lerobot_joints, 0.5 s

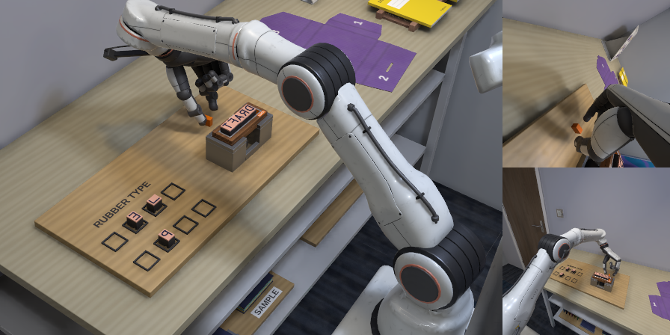R joints 7 45 60 -70 103 36, 681 -209 56, -42 0 -91, 21 -97 -9, 22, tips 21 36 176, 21 98 178, 9 62 102, -14 57 93, -31 55 84. Torso joints 374. Base. Camera -112 888 1106, 39 -63 -67, -83 -55 4
{"j1.pos": 7.0, "j2.pos": 45.1, "j3.pos": 60.2, "j4.pos": -69.9, "j5.pos": 103.2, "j6.pos": 36.4, "grip.pos": 17, "thumb_x.pos": 21.2, "thumb_y.pos": 35.9, "thumb_z.pos": 176.4, "index_x.pos": 21.4, "index_y.pos": 97.8, "index_z.pos": 178.2, "middle_x.pos": 9.0, "middle_y.pos": 61.7, "middle_z.pos": 102.0, "ring_x.pos": -14.1, "ring_y.pos": 57.2, "ring_z.pos": 92.8, "little_x.pos": -30.7, "little_y.pos": 55.4, "little_z.pos": 84.3, "t1.pos": 374.2, "forward.pos": 0.0, "left.pos": 0.0, "turn_left.pos": 0.0}

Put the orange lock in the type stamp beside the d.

{"j1.pos": 12.4, "j2.pos": 31.3, "j3.pos": 78.0, "j4.pos": -48.0, "j5.pos": 73.6, "j6.pos": 34.6, "grip.pos": 17, "thumb_x.pos": 21.3, "thumb_y.pos": 36.3, "thumb_z.pos": 176.4, "index_x.pos": 20.9, "index_y.pos": 97.0, "index_z.pos": 178.2, "middle_x.pos": 9.0, "middle_y.pos": 61.7, "middle_z.pos": 105.0, "ring_x.pos": -14.2, "ring_y.pos": 57.2, "ring_z.pos": 94.0, "little_x.pos": -30.3, "little_y.pos": 55.3, "little_z.pos": 84.5, "t1.pos": 374.2, "forward.pos": -0.3, "left.pos": 0.0, "turn_left.pos": 0.0}
